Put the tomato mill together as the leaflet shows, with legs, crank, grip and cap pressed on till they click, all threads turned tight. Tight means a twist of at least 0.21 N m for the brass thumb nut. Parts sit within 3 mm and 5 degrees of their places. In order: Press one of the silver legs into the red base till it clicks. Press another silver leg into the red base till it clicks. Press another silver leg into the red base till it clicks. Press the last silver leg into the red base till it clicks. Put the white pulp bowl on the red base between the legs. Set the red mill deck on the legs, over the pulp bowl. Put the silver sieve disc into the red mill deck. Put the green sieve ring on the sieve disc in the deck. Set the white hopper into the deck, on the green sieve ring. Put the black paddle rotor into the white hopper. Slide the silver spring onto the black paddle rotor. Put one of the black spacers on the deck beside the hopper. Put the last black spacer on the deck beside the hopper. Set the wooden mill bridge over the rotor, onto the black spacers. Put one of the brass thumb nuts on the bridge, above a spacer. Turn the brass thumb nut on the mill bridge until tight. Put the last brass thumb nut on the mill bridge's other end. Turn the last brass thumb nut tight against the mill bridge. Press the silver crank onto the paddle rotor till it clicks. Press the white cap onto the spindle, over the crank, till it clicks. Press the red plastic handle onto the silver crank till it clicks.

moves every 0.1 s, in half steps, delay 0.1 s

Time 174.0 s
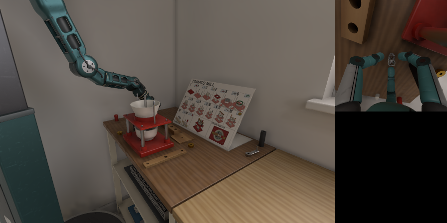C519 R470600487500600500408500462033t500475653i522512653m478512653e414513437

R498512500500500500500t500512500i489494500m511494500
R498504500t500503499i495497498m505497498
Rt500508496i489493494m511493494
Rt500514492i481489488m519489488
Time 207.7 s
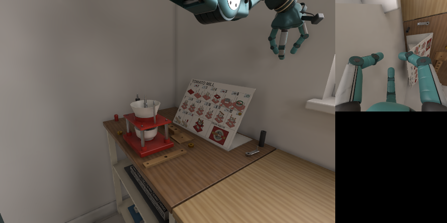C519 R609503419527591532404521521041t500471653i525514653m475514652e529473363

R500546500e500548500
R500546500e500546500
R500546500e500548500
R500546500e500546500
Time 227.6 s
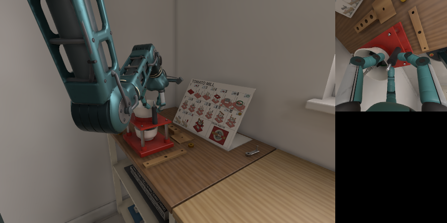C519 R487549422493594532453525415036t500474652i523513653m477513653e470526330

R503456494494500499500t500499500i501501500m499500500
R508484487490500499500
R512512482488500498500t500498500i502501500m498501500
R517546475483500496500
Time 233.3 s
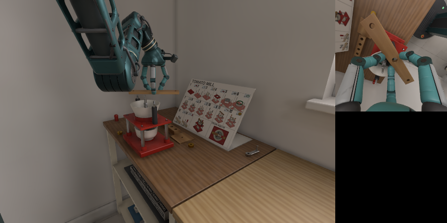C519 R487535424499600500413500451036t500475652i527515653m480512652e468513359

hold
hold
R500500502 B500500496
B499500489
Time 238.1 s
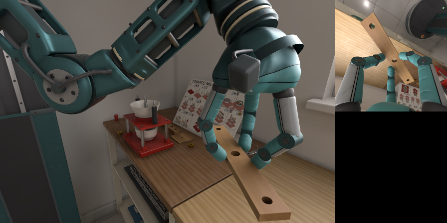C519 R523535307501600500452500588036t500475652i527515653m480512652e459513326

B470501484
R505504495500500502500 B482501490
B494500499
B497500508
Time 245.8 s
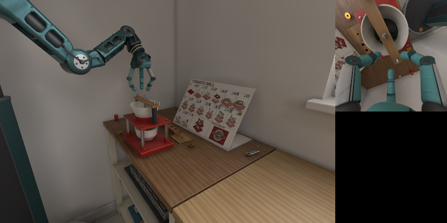C519 R466539458495600496407497537052t500465652i529517652m470517652e415505421

R433530572499486510500
R435552557501486508500t500502499i498499499m503499499
R439568543504488501500t500501500i499499500m501499500
R447582526507488495500t500502499i497499499m502499499
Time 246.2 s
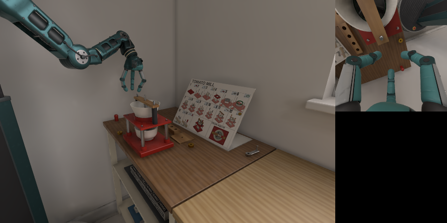C519 R452547473489599494404492527051t500466652i529517652m471517652e408505425

R455592510507490493500t500505499i494496499m506497499
R461592495507494493500t500501500i499499500m501499500
R468590484507500493500t500504499i496497499m505497499
R470586476505504493500t500499501i502501501m499501501
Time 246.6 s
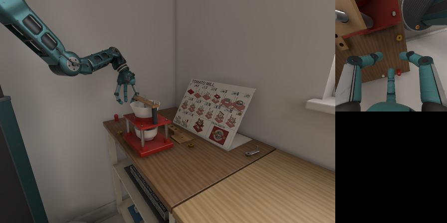C519 R443566474495600498402495521044t500469652i526515652m474515652e400513419

R474584471503508494500
R476580469501508496500i502501501
R477578469501510496500
R480564474501508496500
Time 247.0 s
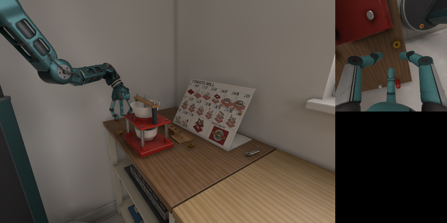C519 R438584468498600500404499527046t500469653i527516653m473515653e396517412

R485546482500506498500
R492524489
hold
R500502500
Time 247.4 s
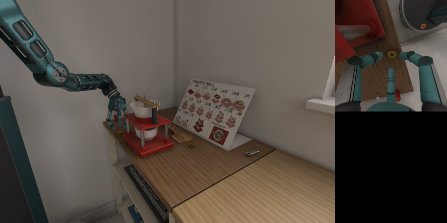C519 R435593465500600500405500530046t500468653i527516653m473516653e395518411

hold
hold
hold
R500506498
R500518498
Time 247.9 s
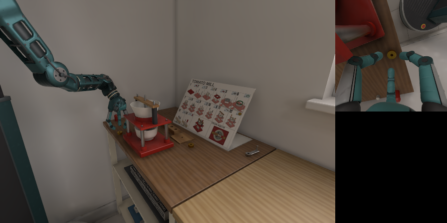C519 R435593465500600500405500530046t500468653i527516653m473516653e395518411

R500532498
R498540500502500500500t500503500i497499500m503498500
R498536500t500509500i493496500m507496500
R500524500t500512500i489494500m511494500
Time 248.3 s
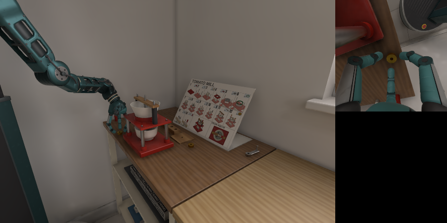C519 R435599465500600500405500530045t500469653i527515653m473515653e395517413

R500510500t500512500i489494500m511494500
Rt500502499i497498499m503498499
Rt500507497i492495496m508495496
Rt500512494i485491491m515491491
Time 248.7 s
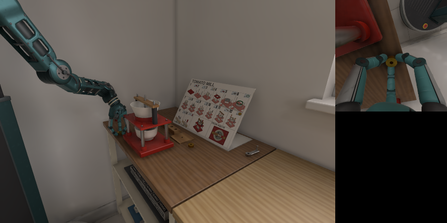C519 R435602465500600500405500530024t500480652i518510652m483510652e396516414

Rt500515493i481489489m519489489
R500500500
Rt500514493m519489489
R500498500
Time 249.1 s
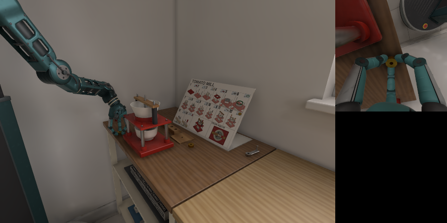C519 R435602465500600500405500530021t500482651i516509651m483510652e396516414

R500488500i482490489m520488488
R500474500t500514493i481489489
R500452500t500515493
R500436498
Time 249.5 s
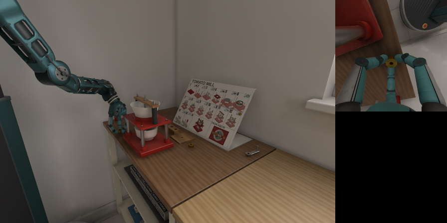C519 R435597465500600501405500530021t500482651i516509651m483510652e395518411

R500426498
R500424498
R501424496
R502426488
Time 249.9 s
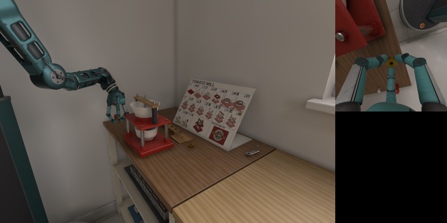C519 R435580464500600501405500530021t500482651i516509651m483510652e393520408

R501430478498498500500
R502428469
R504430455500496500500
R508432442500494500500i481490489m521488487
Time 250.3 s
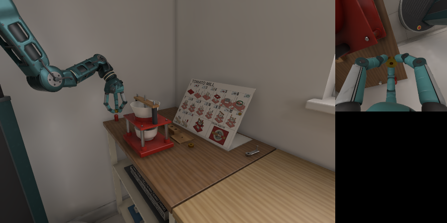C519 R435565458500600501404500529021t500482651i516509651m483510652e393522403

R515436433498492500500
R527442432498490500500
R544450437500488500500
R559456443500486500500
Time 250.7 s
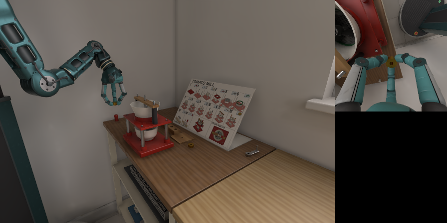C519 R441553444500600501402500522021t500482651i516509651m483510652e393524396

R572462452498486500500
R581468458498486500500
R590472461500486498500
R596474464500486498500i481490489
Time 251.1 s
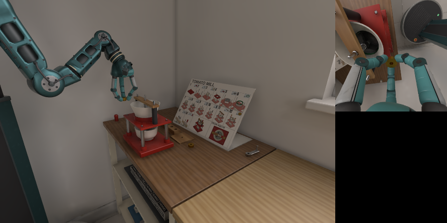C519 R455546435500600500401500513021t500482651i516509651m483510652e399523396

R600474466500486498500i481490489
R599474468500484500500i481490489
R591478469500486500500i481491489
R579482473500488498500i481491489
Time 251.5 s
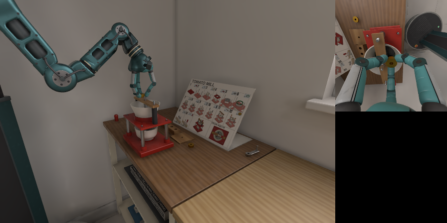C519 R476541428499600500400499501021t500482651i516509651m483510652e411519396

R552494483500492498500i481491489
R527506492i481491489
R508508497i481491489
Ri481491489
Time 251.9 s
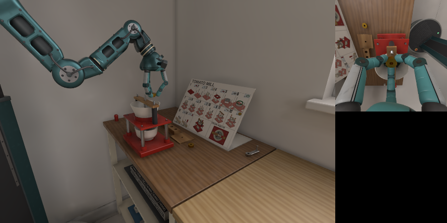C519 R486540424500600500400500497021t500482651i516509651m483510652e419516396

Ri481491489
Ri481491489
R500500500i481491489
Ri480491489
Ri480491489
Ri480491489
R500500498i480491489
R503506492502498500500i480491489
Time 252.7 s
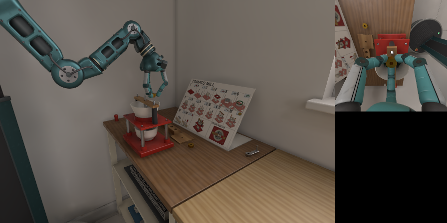C519 R486541424500600500400500497021t500482651i516509651m483510652e418516396

R504512485i480491489
R503518490i480491489
R501520496i480491489
R500524500i480492489
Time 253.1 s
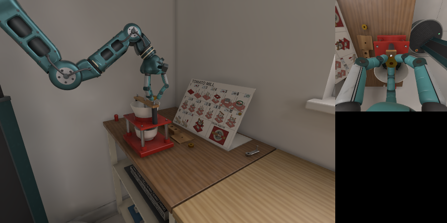C519 R486544422500600501400500496021t500482651i516509651m483510652e417517394

R500524500i480492489
R498514500i480492489
R500504500i480492490
Ri480492490
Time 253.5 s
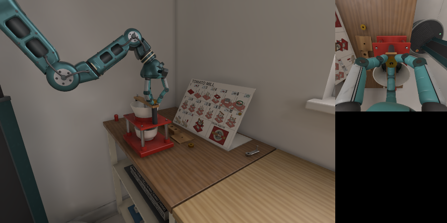C519 R486547422500600501400501496020t500482651i516509651m483510652e416518393

Ri480492490
R500502500500506502500t499518491i477490487m524486485
R500502500500532502500t499522487i472487481m529483479
R500502500500562500500i471486481m530483478
R498502500500576500500i471487481
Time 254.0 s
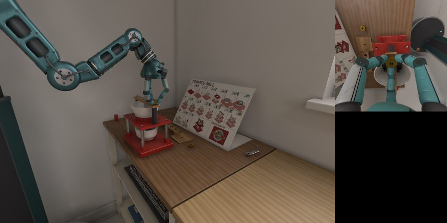C519 R486547422500600501400500505020t500483651i516509651m483510651e416517394

R498502500498578500500t499523487i470486480m532482477
R500502500498578502500t499524485i469485478m533481475
R498502500500580502500i469485478
R498502500500578500500t499524486i469485478
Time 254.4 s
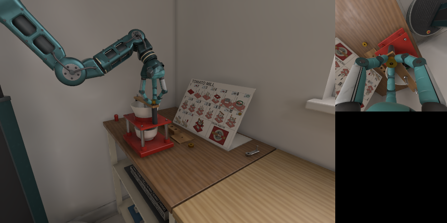C519 R486547422500600501423499564020t500483651i516509651m483510651e421513400

R500502502498574500500t500519490i475488485m526485483
R500500502498546500500t500506497i491496496m510494495
Rt500499500i501500500m500500501
R500502500500502502500t500499500m499501500
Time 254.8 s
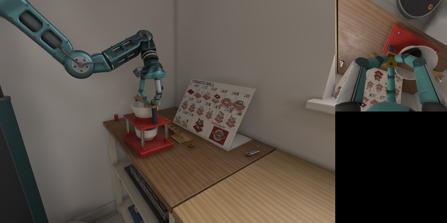C519 R486547422501600500456500590021t500482651i516509651m483510652e425509403

R500502500t500499500i501501500m499501500
Rt500499500i501501500m498501500
Rt500494500i505503500m496503500
Rt500490500i507504500m493504500
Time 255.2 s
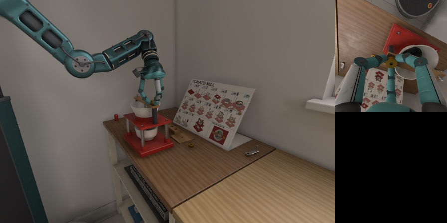C519 R486547422500600500456500590025t500480651i518510652m481511652e425509403

Rt500492501i506503501m495503500
hold
R500500500500492500500
R500500502500450500500
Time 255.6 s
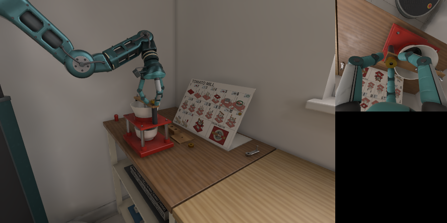C519 R486547422500600500456500590041t500471652i524514652m475514652e425509403

R499500504500406500500
R498500500500384498500
R498500498500380498500
R499500496500380500500
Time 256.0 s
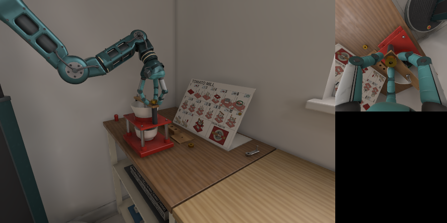C519 R486547423500600500409500542041t500471652i525514652m475515652e418516397

R501500496500388500500t500503500i498499500m502499500
R502500498502428498500t500508500i493496500m507496500
R500500500502472498500t500503499i496497499m504498499
R500500500t500515494i481489491m519489491
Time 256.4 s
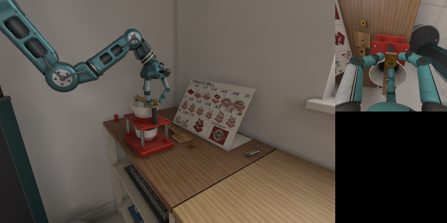C519 R486547422500600500402501479033t500476652i521512653m478513652e415518392

Rt500503500i497498500m502499500
Ri503502502m496502502
Rt500508497i487492494m512493495
Rt500522487i470483478m529483480
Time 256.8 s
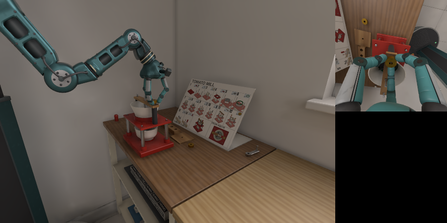C519 R486547422501600501402501478026t500479652i518511652m481511652e415518392

R500502500500508500500t500525485i468481475m532482476
R500500500500550502500t500521488i472484480m527484481
R500500502500594502500t500523486i471483478m529483479
R500500502498614500500t500524486m529483478
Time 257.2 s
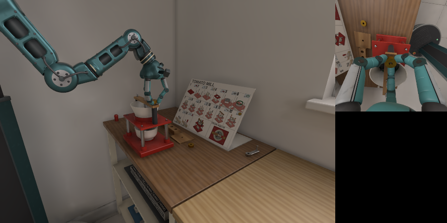C519 R486548422500600501400500503020t500481651i515509650m484509650e416517395

R500498502498620500500t500527483i467481473m532481474
R500498502500622500500t500530480i464479468m535479469
R502498502500612500500t500524486i471483478m529483478
R502498500500570500500t500508496i489494494m511494494
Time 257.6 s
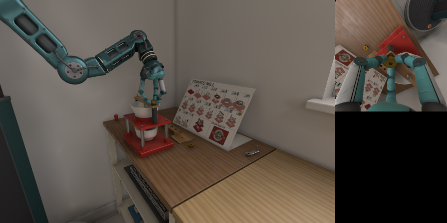C519 R486548423500600501438500578019t500481650i515509650m485509650e424510403

R502498500500526500500t500499500i501500500m499500500
R500498500t500499500m499501500
R500498500500490500500t500498500i501501500m499501500
R500500500500450500500t500498500i501501500m499501500
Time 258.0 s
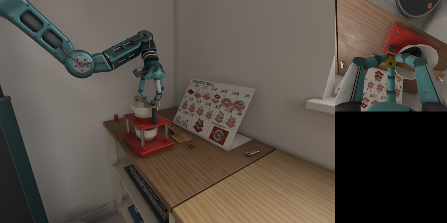C519 R486547423500600500455500589025t500479651i517510651m482510651e425509403

R500500500500408500500t500495500i505503500m496503500
R498500498500386500500t500493501i507504500m494503501
R498500498500380500500t500499502i500500502m500500502
R499500496500378498500t500505501i499499501m501499501
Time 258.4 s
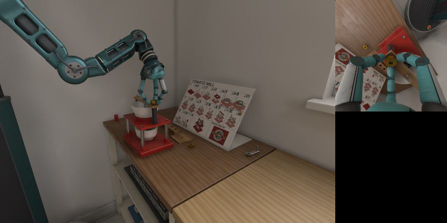C519 R486547423500600500415499552033t500474651i521512651m479512651e419514399

R502500498500386498500t500509501i497498501m503498501
R502500498500430498500t500505500i495497500m504498500
R500500500502474500500t500499500m504498500
R498502500t500507497i492495496m508495496
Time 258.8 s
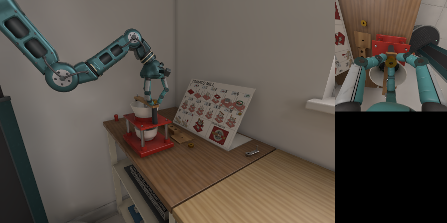C519 R486547422501600500402501479026t500479653i519511653m481511653e415518392

R498502498500510500500t500518491i480489488m520488488
R498500500500550500500t500517492i482490489m518489489
R498500500500592502500t500517492i481489488m519489488
R500498500500614502500t500519491i478487486m522488486
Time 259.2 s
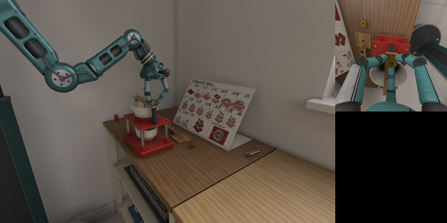C519 R486548422500600501400500502021t500481652i517510652m484509651e416517394

R500498502498620500500t500522488i474485482m525486482
R500498502498622500500t500524486i471484479m528484479
R500498502500612500500t500519490i476486485m523487485
R500498502500572500500t500507497i491495496m508495496
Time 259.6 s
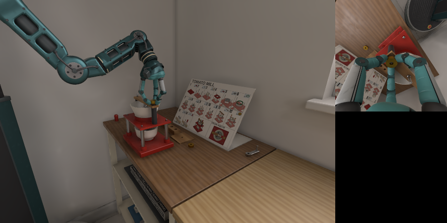C519 R486548422500600500430500571020t500482651i517510651m485509651e421512401

Rt500499500i501500500m499500500
Rt500498500m499501500
R500498502500490500500t500498500i501501500m498501500
R500500502500450500500t500498500i501501500m498501500
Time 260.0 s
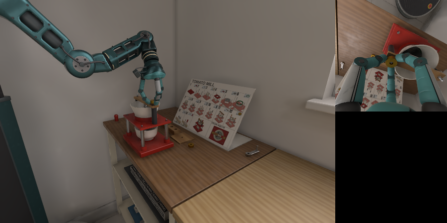C519 R486547422500600500455500589025t500479652i518511652m483510651e425509403

R498500500500408500500t500495500i505503500m495503500
R498500498500386500500t500493500i507504500m494504501
R499500496500380500500t500502500i498499500m501500501
R499500496500380500500t500504500i497498500m502499501
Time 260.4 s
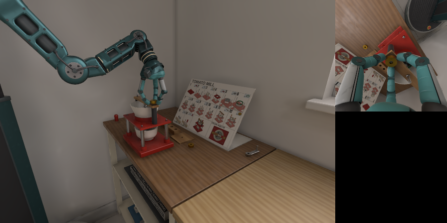C519 R486547423500600500409500542036t500473652i524514652m478513652e418516397

R499500496502388498500m503498500
R502500498502430498500t500504500i496498500m504498500
Rt500504500i496498500m504498500
Rt500500501i499500500m501499500
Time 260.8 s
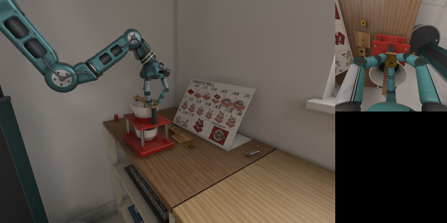C519 R486547422500600500402500479026t500480652i519511652m482511652e415518392

R498500500500508500500t500510496i486492493m514492493
R498500500500548502500t500519490i476486484m524486484
R500500500500592502500t500521488i473485482m526485482
R500500502500616500500
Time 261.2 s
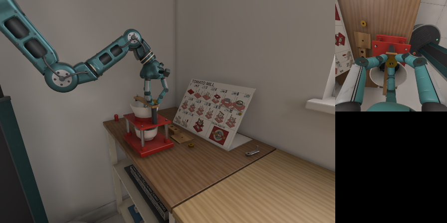C519 R486547422500600500400500493021t500482652i517510651m484509652e416518393

R499498504498622500500t500522487i472484480m529483479
R501498504498624500500t500525484i468481475m533481474
R503498504498616500500t500527483i467481473m534480472
R500496502498572498500t500526483
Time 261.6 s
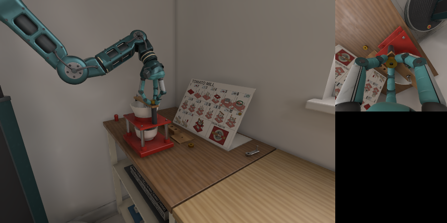C519 R486548422500600501437499578020t500483651i516509651m484509651e424510402

R500496502498528498500t500527482i466480472m535479470
R500496502500506500500m536479470
Rt500528481i465480470m537479468
Rt500529481i464479469m537478467
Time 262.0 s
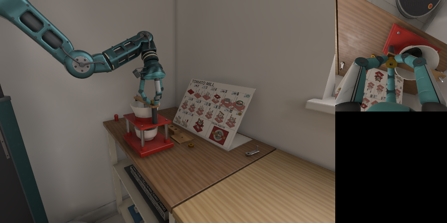C519 R486548422500600500456500590019t500483650i516509651m484509651e425509403

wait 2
Rt500516491i479488487m522487486
R500498502500498500500t500500499i499500500m501500500
Rt500499500i501500500m499500500
R500498502500490500500t500499500i501501500m499501500
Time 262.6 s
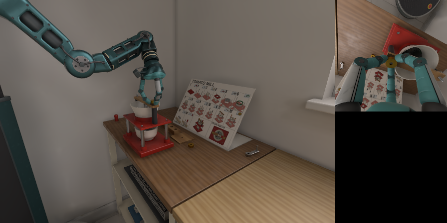C519 R486548422500600500455500589024t500480651i518510652m482510652e425509404

R500498502500452500500t500499500m499501500
R498500500500408500500t500499499i501501499m498501499
R498502498500386500500t500493500i506503500m494504500
R497500496500382500500t500497501i502501501m501499501
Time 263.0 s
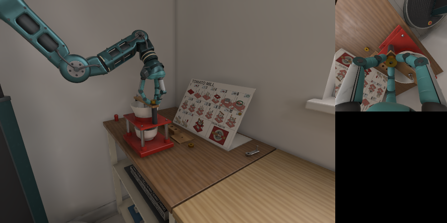C519 R486547423499600500414499552029t500477651i520511651m480512651e419514399

R499500496500380498500t500496501i503501501m502499501
R499500496500388498500t500498501i501501501
R502500498500430498500t500499501i499500500m501500500
R502500500502474500500t500514495i482490492m517490491
